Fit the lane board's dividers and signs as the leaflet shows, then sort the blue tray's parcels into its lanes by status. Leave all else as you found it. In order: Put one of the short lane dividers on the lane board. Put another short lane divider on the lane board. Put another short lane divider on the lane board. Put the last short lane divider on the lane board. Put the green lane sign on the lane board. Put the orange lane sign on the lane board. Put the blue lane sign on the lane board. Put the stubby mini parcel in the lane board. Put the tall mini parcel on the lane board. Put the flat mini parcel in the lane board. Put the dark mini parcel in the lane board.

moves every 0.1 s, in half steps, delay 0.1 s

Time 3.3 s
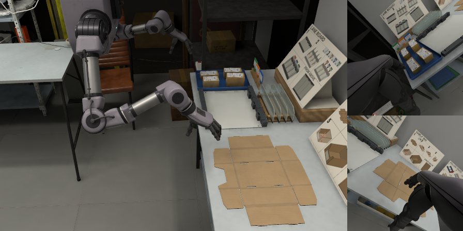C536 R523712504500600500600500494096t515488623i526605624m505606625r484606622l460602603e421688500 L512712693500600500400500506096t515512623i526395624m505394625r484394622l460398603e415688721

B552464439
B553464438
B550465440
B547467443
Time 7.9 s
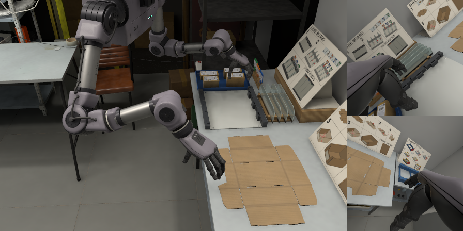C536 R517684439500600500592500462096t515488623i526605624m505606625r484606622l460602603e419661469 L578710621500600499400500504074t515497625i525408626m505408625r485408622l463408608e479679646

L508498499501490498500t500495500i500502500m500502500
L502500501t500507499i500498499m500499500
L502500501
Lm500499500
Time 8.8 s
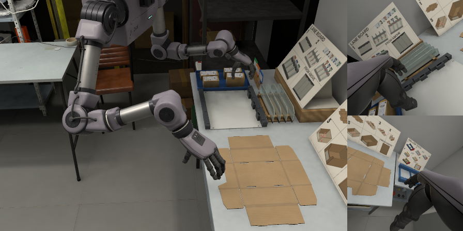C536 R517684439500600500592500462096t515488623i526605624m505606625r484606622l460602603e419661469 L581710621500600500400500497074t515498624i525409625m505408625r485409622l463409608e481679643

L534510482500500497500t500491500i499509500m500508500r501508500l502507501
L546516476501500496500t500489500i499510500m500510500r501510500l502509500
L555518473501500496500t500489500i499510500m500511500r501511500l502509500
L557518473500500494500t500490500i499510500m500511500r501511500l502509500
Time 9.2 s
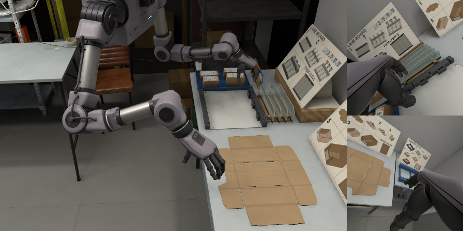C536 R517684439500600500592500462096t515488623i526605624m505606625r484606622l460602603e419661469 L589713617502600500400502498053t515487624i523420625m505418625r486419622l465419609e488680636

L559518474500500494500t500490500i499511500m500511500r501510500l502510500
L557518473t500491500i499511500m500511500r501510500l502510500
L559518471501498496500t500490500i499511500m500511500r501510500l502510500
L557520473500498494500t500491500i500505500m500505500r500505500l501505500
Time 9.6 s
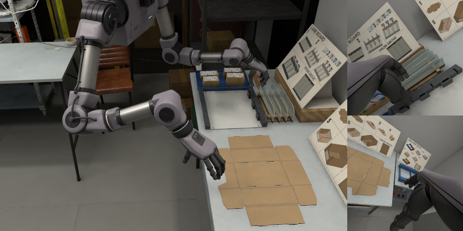C536 R517684439500600500592500462096t515488623i526605624m505606625r484606622l460602603e419661469 L602717611504600500400504497027t515475624i522434625m505433625r487432622l467431609e498678627

L549522476500500494500t500497500i500504500m500504500r500505500l501505500
L540524481t500497500
L524524487500500497500t500494498i500505499m500503499
L510520495t500499500i500501500m500501500
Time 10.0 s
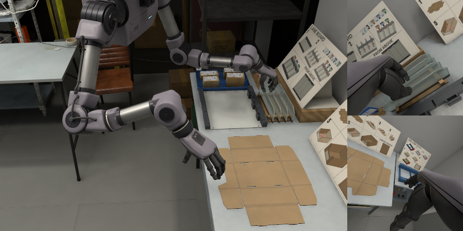C536 R517684439500600500592500462096t515488623i526605624m505606625r484606622l460602603e419661469 L612722605507600500400507497015t515469624i522439625m505438625r488438622l469438609e506676622

L502514501t500500501i500499500
L502506501t500502501
hold
hold
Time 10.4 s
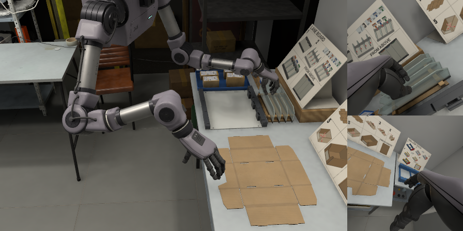C536 R517684439500600500592500462096t515488623i526605624m505606625r484606622l460602603e419661469 L613725605508600500400508497014t515467625i522439625m505439625r488439622l469438609e506676622

hold
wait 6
L499506510
L497514519
L496522523
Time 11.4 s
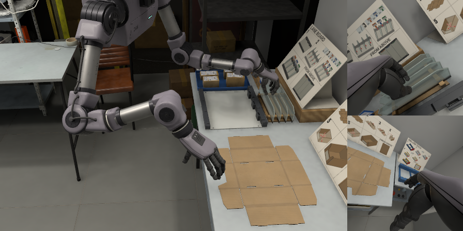C536 R517684439500600500592500462096t515488623i526605624m505606625r484606622l460602603e419661469 L613725606508600500400508497014t515468625i522439625m505439625r488439622l469438609e506676623

L496526520
L494524513
L490520505
L490518499
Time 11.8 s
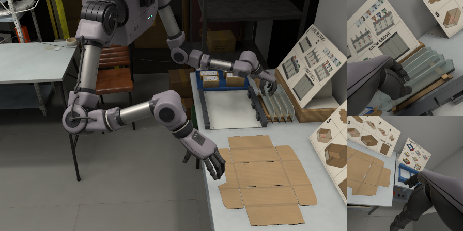C536 R517684439500600500592500462096t515488623i526605624m505606625r484606622l460602603e419661469 L612730610508600500400508497014t515468625i522439625m505439625r488439622l469438609e505677626

L491520498
L496520499
L500516500
L502508501
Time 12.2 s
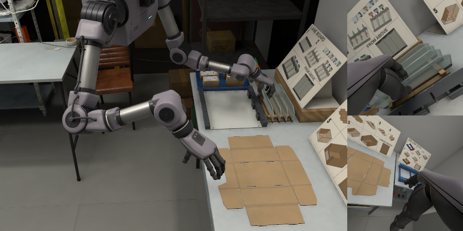C536 R517684439500600500592500462096t515488623i526605624m505606625r484606622l460602603e419661469 L610735610508600500400508497014t515468625i522439625m505439626r488439622l469438609e504677625

hold
L500500500
hold
Lt500497500i500502500m500502500r500502500l500502500
L500500500500502500500t500494500i500505500m500505500r500505500l501505500
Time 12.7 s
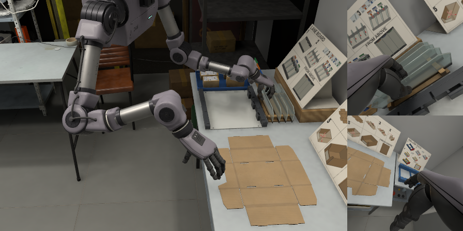C536 R517684439500600500592500462096t515488623i526605624m505606625r484606622l460602603e419661469 L611736610508600500400508497013t515467625i522439625m505439626r488439622l469438609e504677625

L500500500500504500500m500506500r500505500l501505500
L502500501500506500500t500494500i499505500m500506500r501506500l501505500
L500500500500506500500t500495500i500501500m500501500r501506500l501505500
L500500500500508500500t500497499i500501499m500502499r501506500l501505500
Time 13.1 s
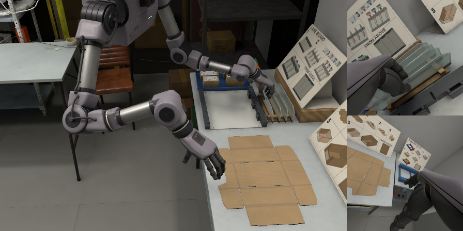C536 R517684439500600500592500462096t515488623i526605624m505606625r484606622l460602603e419661469 L611735610508600500400508501002t515460625i521444626m505444626r489446622l470445610e504677626

L500502500500510500500t501488495i499507497m500505497r500503499l501504500
L502502501500510500500t504472486i499517493m500509495r500506497
L502500501500508500500t506460475i498523489m500512494r501508496
L501492498500506500500t506461475r501507497
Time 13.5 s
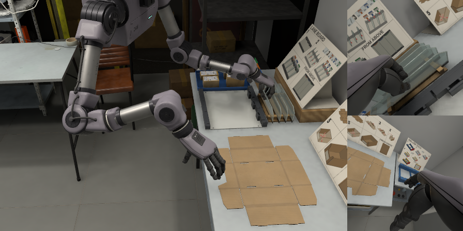C536 R517684439500600500592500462096t515488623i526605624m505606625r484606622l460602603e419661469 L611736610508600499401508508000t515458623i521445625m505446625r489448622l471449610e505677627

L500482500500504500500i498523488
L499466502m500512494
L494448500i498524488
L488432498
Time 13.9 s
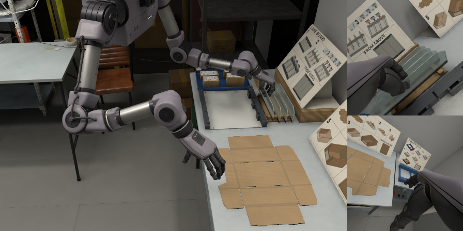C536 R517684439500600500592500462096t515488623i526605624m505606625r484606622l460602603e419661469 L611729610508600499401508510000t515457623i521445625m505447625r489449622l471449610e503677629

L484420500
L482426500
L484444500
L493468499
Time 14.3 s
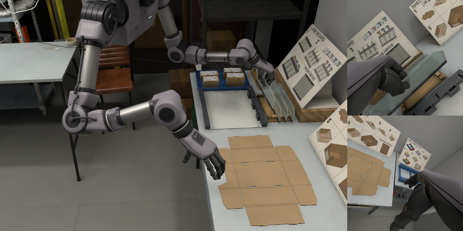C536 R517684439500600500592500462096t515488623i526605624m505606625r484606622l460602603e419661469 L607713610508600499401508510000t515457623i521444625m505446625r489449622l471449610e501678632

hold
hold
hold
L491498508500510500500
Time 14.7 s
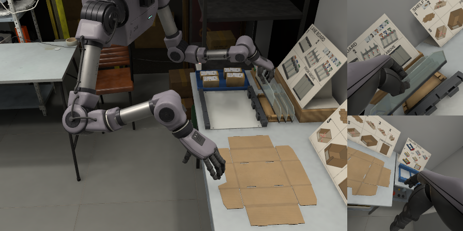C536 R517684439500600500592500462096t515488623i526605624m505606625r484606622l460602603e419661469 L607712610508600499401508510000t515457623i521444625m505446625r489449622l471449610e501678632

L482496519500522500500t506463477i498525487
L467494535498536499500
L460492544497548500500
L453492549497556500500
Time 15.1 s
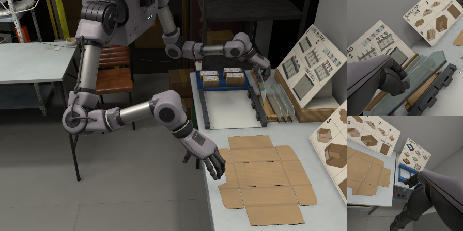C536 R517684439500600500592500462096t515488623i526605624m505606625r484606622l460602603e419660469 L600711617508600497407508535000t515457623i521444625m505447625r489449622l471449610e497676649

L450492552496560499500
R500500500 L449496551496560499500
L449498551496560499500
L452502551496558502500
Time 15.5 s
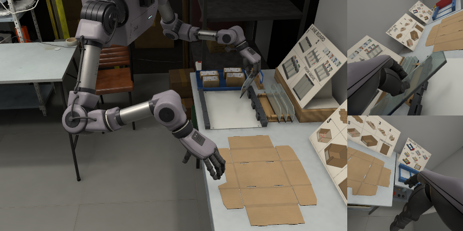C536 R517684439500600500592500462096t515488623i526605624m505606625r484606622l460602603e419660469 L589710627506599492431510572000t515457623i521444625m505447625r489449622l471449610e495660679

L452506551496558502500
L450506552497560500500
L450506552497560500500
L450506552494560500500
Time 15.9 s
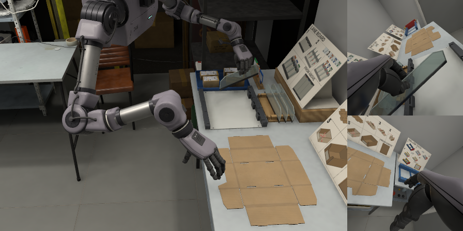C536 R517684439500600500592500462096t515488623i526605624m505606625r484606622l460602603e419660469 L578712638502599489470511595000t515457623i521444625m505447625r489449622l471449610e500642695

L453506549494558500500
L456512546497554500500
L462522541499546502500
L475540526499530502500
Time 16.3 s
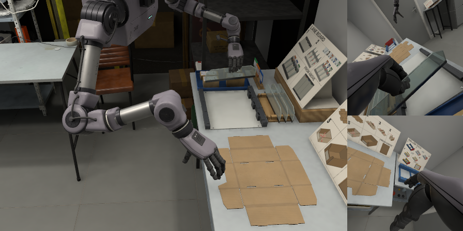C536 R517684439500600500592500462096t515488623i526605624m505606625r484606622l460602603e419660469 L568715648498599486509514599000t515457623i521444625m505447625r489449622l471449610e503639696

L490554512499516502500t506464478
L495550503
L497536500
L500518503
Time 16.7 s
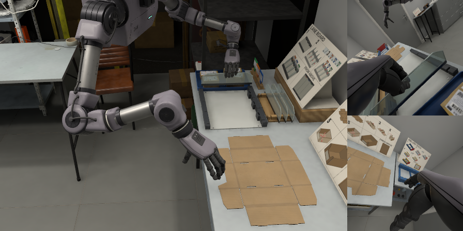C536 R517684439500600500592500462096t515488623i526605624m505606625r484606622l460602603e419661469 L566725650496599486516515598000t515457623i521444625m505447625r489449622l471449610e502649688

L502506501
hold
L500500500
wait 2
L500502500501500498500i498526486r500507497
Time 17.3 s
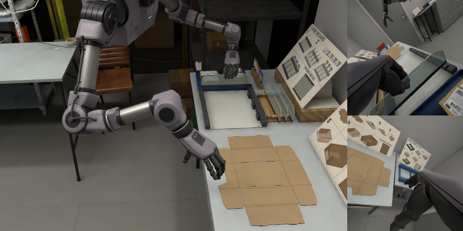C536 R517684439500600500592500462096t515488623i526605624m505606625r484606622l460602603e419661469 L566726650496599486516514598000t515457623i521444625m505447625r489449622l471449610e502649688

L497504500
L493506499
L493508499500500497500
L496508499
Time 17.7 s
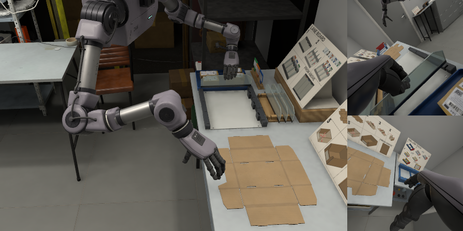C536 R517684439500600500592500462096t515488623i526605624m505606625r484606622l460602603e419661469 L565727650497599487516514598000t515457623i521444625m505447625r489450622l471449610e501650688

L498510499
L500510500
L500510500
L502508501
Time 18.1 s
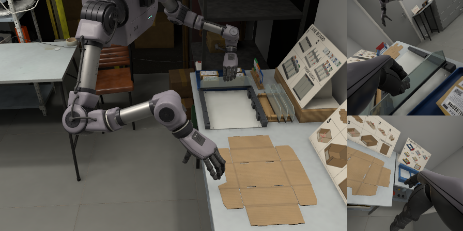C536 R517684439500600500592500462096t515488623i526605624m505606625r484606622l460602603e419661469 L565730650498599486516514598000t515457623i521444625m505447625r489450622l471449610e501651687

L506508500
L506508500
L503510500
L502510501
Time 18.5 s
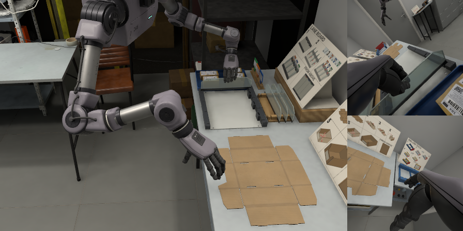C536 R517684439500600500592500462096t515488623i526605624m505606625r484606622l460602603e419661469 L566732650498599486516514598000t515457623i521444625m505447625r489449622l471449610e502653684

L500510500
L500510500
L500512500
L500512500
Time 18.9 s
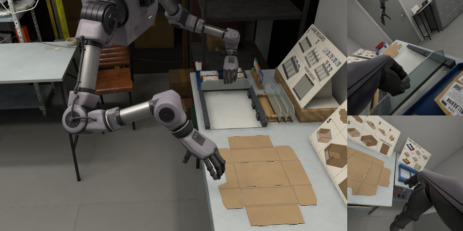C536 R517684439500600500592500462096t515488623i526605624m505606625r484606622l460602603e419661469 L566734650498599487516514598000t515457623i521444625m505447625r489449622l471449610e502655683

L500510500
L500510500
L500510500
L500510500t506465479
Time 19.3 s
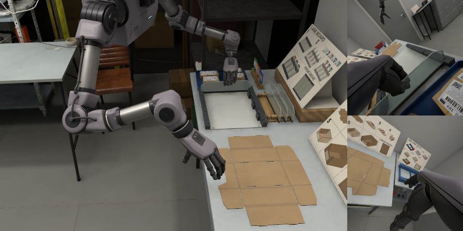C536 R517684439500600500592500462096t515488623i526605624m505606625r484606622l460602603e419661469 L566737650498599486516514598000t515457623i521445625m505447625r489449622l471449610e502656681

L500508500
L500500500
hold
L499500502
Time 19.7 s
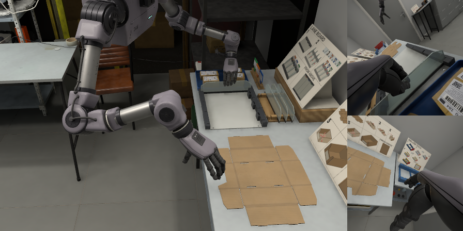C536 R517684439500600500592500462096t515488623i526605624m505606625r484606622l460602603e419661469 L566737650498599487516514598000t516457623i521445625m505447625r489450622l471449610e502656681

hold
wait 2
L500500500500498500500t504471484i498521489m500509495r500506497
Lt501488496i499509497m500503499r500502499
L499500502500496500500t500501500i500499500m500499500r500499500
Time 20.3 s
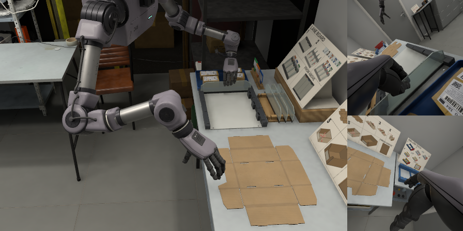C536 R517684439500600500592500462096t515488623i526605624m505606625r484606622l460602603e419660469 L566736650498599486515514598000t516457623i521445625m505447625r489450622l471449610e502656681

L499500502500494500500l500499500
L500500500500492500500i500499500r500499500l500498500
L498500499500492500500t500500499i500499500m500499500
L498498499500492500500t500501500i500497500m500497500r500498500l499497500
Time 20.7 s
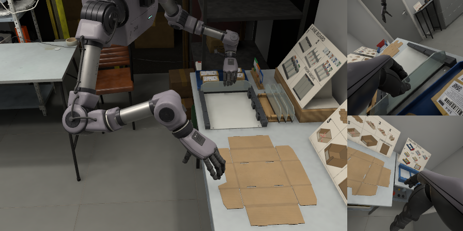C536 R517684439500600500592500462096t515488623i526605624m505606625r484606622l460602603e419660469 L566736650498599487511514598001t516460624i521443625m505445625r489448622l471448609e501655682

L500492500500490500500t500505500i500495500m500494500r499494500l499495500
L502474501500492500500t500507501i500497500r499490500
L503456500500492500500r499493500l499494500
L515448489500484500500r500497500l499494500
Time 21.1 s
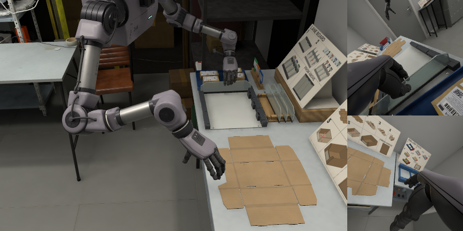C536 R517684439500600500592500462096t515488623i526605624m505606625r484606622l460602603e419660469 L566732650499599487504513599012t516465624i522439625m505439625r488439622l470443609e499650688

L528450479500474500500l499496500
L547464466502460501500
L559486458500450503500
L566496451500444500500
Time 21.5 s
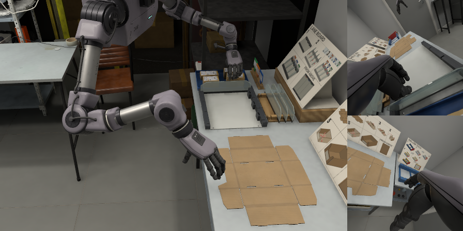C536 R517684440500600500592500462096t515488623i526605624m505606625r484606622l460602603e419661469 L574723645501599488480512597014t515467624i522439625m505439625r488438622l469438609e498648690

L570498449503440500500
L568496450502442501500
L570496449500440500500
L570498449503440500500
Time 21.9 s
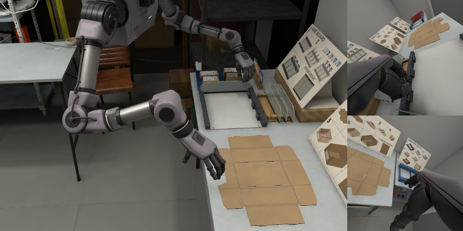C536 R517684439500600500592500462096t515488623i526605624m505606625r484606622l460602603e419661469 L589723634504599490440511579014t515467624i522439625m505439625r488438622l469438609e497662676

L568498448503440500500
L570498449504442498500
L572498449506440500500
L571498447504438501500
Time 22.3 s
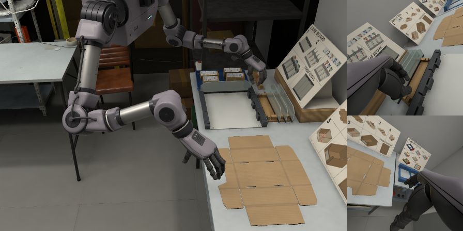C536 R517684439500600500592500462096t515488623i526605624m505606625r484606622l460602603e419661469 L604722623507600494411509545014t516467624i522439625m505439625r488438622l469438609e502674651

L568500448504440501500
L559508453504448501500
L548516462503460500500
L528524476503474500500
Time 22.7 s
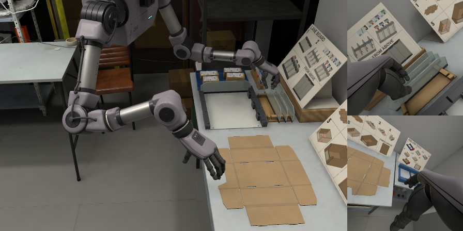C536 R517684439500600500592500462096t515488623i526605624m505606625r484606622l460602603e419661469 L618723613508600498400508506014t516467624i522439625m505439625r488438622l469438609e511674628

L512528486503486500500
L502520494
L501510498
hold
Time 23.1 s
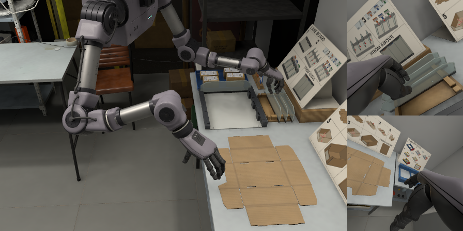C536 R517684439500600500592500462096t515488623i526605624m505606625r484606622l460602603e419661469 L621727611508600500400508496014t516467624i522439625m505439625r488438622l469438609e513673624

hold
hold
L498510499
L497520500
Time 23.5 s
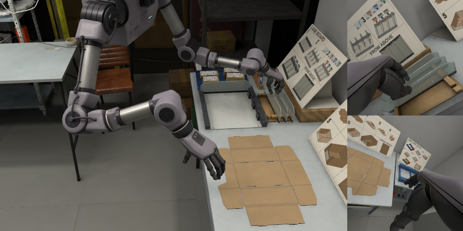C536 R517684439500600500592500462096t515488623i526605624m505606625r484606622l460602603e419661469 L621728611508600500400508496014t516467624i522439625m505439625r488438622l469438609e513673624

L493524499
L490522499
L489522501
L492520501
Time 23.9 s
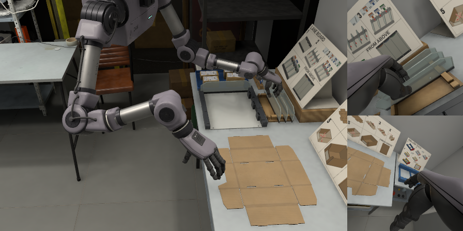C536 R517684439500600500592500462096t515488623i526605624m505606625r484606622l460602603e419661469 L619733611508600500400508496014t516467624i522439625m505439625r488438622l469438609e512674624

L497518500
L500516500
L501508498
hold
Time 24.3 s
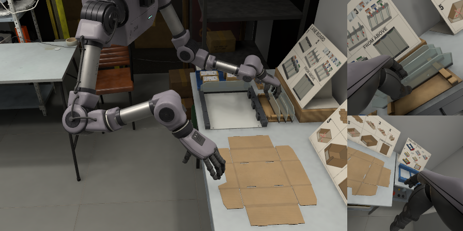C536 R517684439500600500592500462096t515488623i526605624m505606625r484606622l460602603e419661469 L619736611508600500400508496014t516467624i522439625m505439625r488438622l469438609e512674623

hold
hold
L500500500500502500500t499496500i500504500m500504500r500504500l501504500
L500500500500504500500t499495500i499505500m500505500r501506500l501505500
L502500501500506500500t500495500i499506500m500505500r501506500l501506500
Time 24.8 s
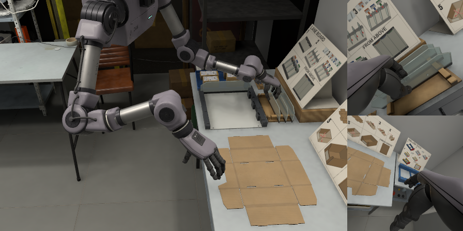C536 R517684439500600500592500462096t515488623i526605624m505606625r484606622l460602603e419661469 L619736611508600500400508498008t515464624i521442626m505442625r488442622l469441610e512674624

L502500501500506500500t500495500i499506500m500505500r501506500l501506500
L502500501500508500500t500495500i500501500m500501500r500506499l501505500
L500502500500508500500t500495500i500500499
L500502500500508500500t501492497i499508497m500503498r500502499l501504500
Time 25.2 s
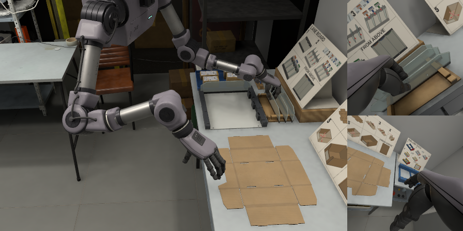C536 R517684439500600500592500462096t515488623i526605624m505606625r484606622l460602603e419661469 L619736611508600499400508504001t515460625i521444626m505444626r489447622l471447610e513674624

L502500501500510500500t503476488i499517493m500508496r500504498
L502492501500508500500t506462477i498525489m500512494r500506497
L500484500500504500500t507460474i498526487m500511494
L498466499
